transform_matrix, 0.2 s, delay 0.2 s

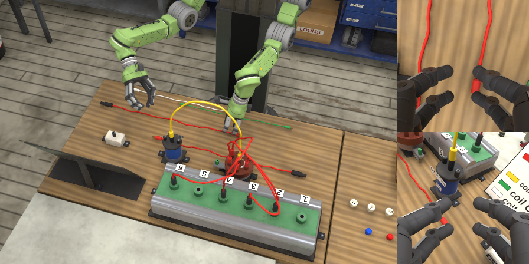R 549 -241 991, 62 54 -58, 76 -60 25, 25, tips 19 -21 147, 18 20 147, -18 20 147, -18 -20 147. L 489 76 894, 12 -18 -98, -99 -12 -10, 22, tips 19 19 147, 18 -19 147, -18 -19 147, -18 19 147. Base. Camera 1538 307 2252, -58 -20 -79, -30 95 -2
right matrix: 0.213 0.758 0.616 0.549 0.592 -0.602 0.536 -0.241 0.777 0.250 -0.577 0.991; gripper: 0.025; thumb: 0.019 -0.021 0.147; index: 0.018 0.020 0.147; middle: -0.018 0.020 0.147; ring: -0.018 -0.020 0.147
left matrix: 0.100 -0.987 0.124 0.489 -0.976 -0.122 -0.182 0.076 0.195 -0.103 -0.975 0.894; gripper: 0.022; thumb: 0.019 0.019 0.147; index: 0.018 -0.019 0.147; middle: -0.018 -0.019 0.147; ring: -0.018 0.019 0.147
base: 0.000 0.000 0.000

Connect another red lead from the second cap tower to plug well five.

right matrix: 0.267 0.834 0.483 0.536 0.811 -0.465 0.355 -0.278 0.521 0.297 -0.800 0.981; index: 0.018 0.021 0.147
left matrix: 0.007 -1.000 0.008 0.472 -1.000 -0.007 -0.015 0.068 0.015 -0.008 -1.000 0.891; index: 0.018 -0.020 0.147; ring: -0.018 0.020 0.147
